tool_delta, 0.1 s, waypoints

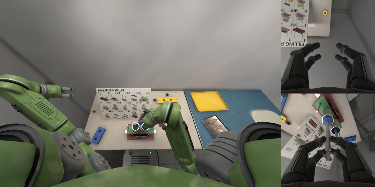R 22 545 184, -32 92 22, -58 -1 -82, 6, tips 19 -11 146, 18 11 147, -18 7 146, -18 -4 146. L -461 485 332, -1 87 50, -100 0 -1, 42, tips 19 29 147, 18 -29 147, -18 -28 146, -18 29 146. Base. Camera 1678, 0 83 56, 100 0 0

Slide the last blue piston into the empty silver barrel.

R501500502501501500494t500512495i500480491m500484492r500515492 L499500501500500500501t500500500i500500500m500500500r500500500 B500500500
